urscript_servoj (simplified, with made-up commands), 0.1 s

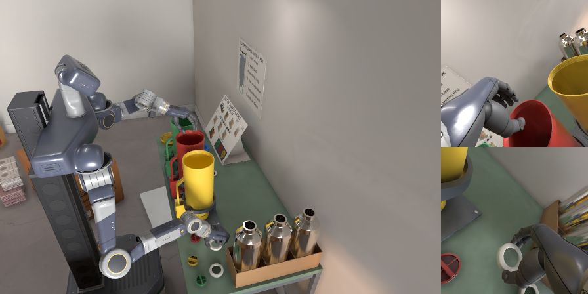R joints 78 47 -98 93 37 -49 15, 498 -281 670, 1 0 -100, 99 15 1, 52, tips 15 13 124, 24 79 125, 6 80 125, -9 41 57, -21 41 52. L joints 45 82 -59 126 51 -87 52, 467 102 1032, 36 -9 -93, -89 27 -37, 33, tips 15 -23 124, 21 -71 125, 4 -71 125, -13 -72 122, -27 -73 109. Torso joints 469. Base. Camera 264 -1103 1779, 24 79 -57, 96 -27 2
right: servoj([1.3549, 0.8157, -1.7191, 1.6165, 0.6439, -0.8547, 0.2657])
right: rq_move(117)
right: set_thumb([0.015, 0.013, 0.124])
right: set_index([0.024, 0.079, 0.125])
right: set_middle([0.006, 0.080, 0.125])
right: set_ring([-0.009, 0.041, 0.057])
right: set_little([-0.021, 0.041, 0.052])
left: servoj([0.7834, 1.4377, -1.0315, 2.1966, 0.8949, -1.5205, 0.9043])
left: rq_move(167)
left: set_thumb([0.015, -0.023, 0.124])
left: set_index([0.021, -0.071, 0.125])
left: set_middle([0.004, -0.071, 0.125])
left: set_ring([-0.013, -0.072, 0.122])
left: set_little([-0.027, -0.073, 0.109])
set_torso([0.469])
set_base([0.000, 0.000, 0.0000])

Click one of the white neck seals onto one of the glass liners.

right: servoj([1.3351, 0.9205, -1.6350, 1.7214, 0.7329, -0.9749, 0.3052])
right: rq_move(159)
right: set_thumb([0.016, 0.036, 0.120])
right: set_index([0.022, 0.067, 0.124])
right: set_middle([0.006, 0.069, 0.123])
right: set_ring([-0.010, 0.042, 0.056])
right: set_little([-0.021, 0.042, 0.051])
left: servoj([0.7843, 1.4352, -1.0346, 2.1982, 0.8916, -1.5192, 0.9046])
left: set_thumb([0.015, -0.022, 0.125])
left: set_little([-0.028, -0.073, 0.109])
set_torso([0.470])
set_base([0.000, 0.000, 0.0003])
